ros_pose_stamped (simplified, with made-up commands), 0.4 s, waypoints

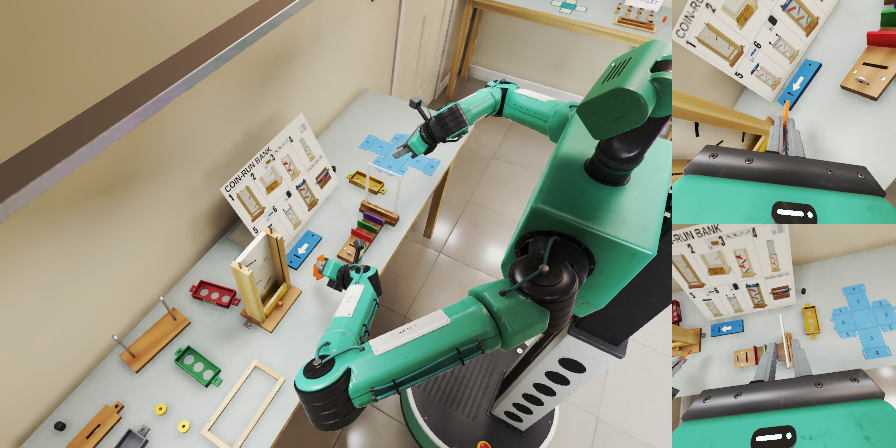R 527 -152 1091, 62 0 -78, 0 -100 0, 22. L 571 208 909, 80 -23 -56, -60 -42 -68, 4. Base. Camera 178 753 1936, 33 -53 -78, -85 -53 -1
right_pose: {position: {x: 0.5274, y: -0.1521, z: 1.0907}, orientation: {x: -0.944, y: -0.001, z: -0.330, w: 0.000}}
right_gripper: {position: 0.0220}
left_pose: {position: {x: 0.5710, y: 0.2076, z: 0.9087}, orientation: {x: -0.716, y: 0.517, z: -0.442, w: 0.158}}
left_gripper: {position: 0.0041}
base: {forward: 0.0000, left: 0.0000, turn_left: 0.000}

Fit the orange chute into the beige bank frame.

right_pose: {position: {x: 0.5273, y: -0.1517, z: 1.0908}, orientation: {x: -0.944, y: 0.000, z: -0.330, w: 0.000}}
left_pose: {position: {x: 0.5813, y: 0.2997, z: 0.9122}, orientation: {x: -0.507, y: 0.671, z: -0.473, w: 0.261}}
left_gripper: {position: 0.0000}
base: {forward: 0.0000, left: 0.0001, turn_left: 0.000}
